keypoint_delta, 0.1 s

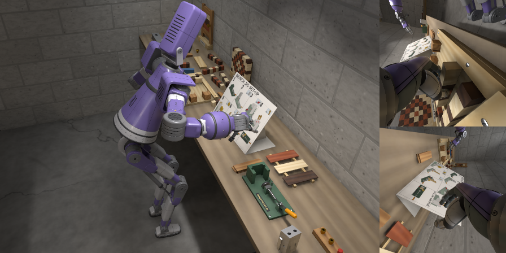R 309 941 1271, 75 62 26, -33 0 95, 44, tips 15 17 125, 24 76 125, 6 76 125, -10 40 66. L -17 1092 2030, 68 70 21, -30 1 95, 21, tips 15 -28 124, 24 -64 126, 6 -64 125, -10 -43 56. Base. Camera 1966, 0 59 81, 100 0 0

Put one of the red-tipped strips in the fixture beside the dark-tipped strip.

R500500500502500496499499504t500500500i500499500m500500500r500500499 L498508499508496487499496516t502482494i498509498m500510496r500501500 B500500500
